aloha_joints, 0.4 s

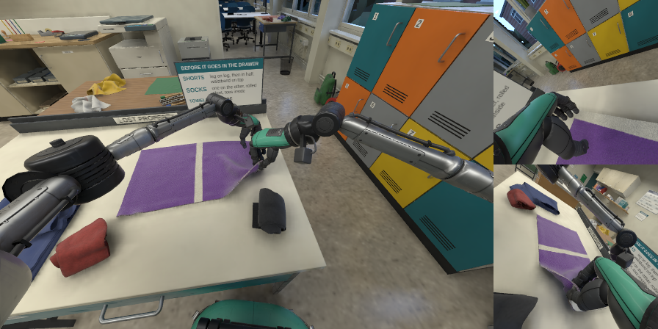R joints 80 41 -72 106 84 -51 -11, 503 13 882, 5 16 -99, 34 93 17, 0, tips 18 37 125, 21 51 126, 5 46 125, -13 46 122, -28 49 110. L joints 84 25 -76 65 74 -49 -1, 685 50 819, 4 -3 -100, -77 64 -5, 52, tips 15 -13 124, 21 -80 126, 4 -80 125, -12 -81 122, -28 -83 109. Torso joints 187. Base. Head 6 36. Camera 172 9 1232, 68 8 -73, 10 -100 -2
[1.467, 0.429, -1.334, 1.134, 1.293, -0.858, -0.026, 0.55, 0.015, -0.013, 0.124, 0.021, -0.080, 0.126, 0.004, -0.080, 0.125, -0.012, -0.081, 0.122, -0.028, -0.083, 0.109, 1.388, 0.722, -1.256, 1.858, 1.459, -0.895, -0.190, 0.00, 0.018, 0.037, 0.125, 0.021, 0.051, 0.126, 0.005, 0.046, 0.125, -0.013, 0.046, 0.122, -0.028, 0.049, 0.110, 0.187, 0.000, 0.000, 0.000, 0.099, 0.620]

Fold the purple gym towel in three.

[1.459, 0.428, -1.336, 1.135, 1.288, -0.850, -0.023, 0.55, 0.015, -0.013, 0.124, 0.022, -0.080, 0.126, 0.004, -0.080, 0.125, -0.013, -0.081, 0.122, -0.028, -0.082, 0.110, 1.388, 0.722, -1.256, 1.857, 1.459, -0.896, -0.191, 0.00, 0.020, 0.075, 0.104, 0.019, 0.028, 0.115, 0.005, 0.036, 0.119, -0.013, 0.046, 0.122, -0.028, 0.049, 0.110, 0.187, 0.000, 0.000, 0.000, 0.097, 0.621]
